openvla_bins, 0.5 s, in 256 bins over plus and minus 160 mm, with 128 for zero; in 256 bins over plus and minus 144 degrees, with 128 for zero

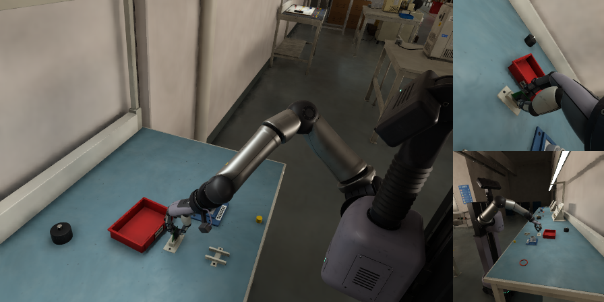R -135 218 858, -14 82 55, -95 -27 17, 9, tips 13 28 104, 20 50 105, 5 50 105, -8 34 49. Base. Camera 1515, 10 -83 -54

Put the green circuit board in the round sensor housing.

138 99 122 128 129 128 0 128 128 128 128 128 128 128 128 128 127 130 126 128 128 128
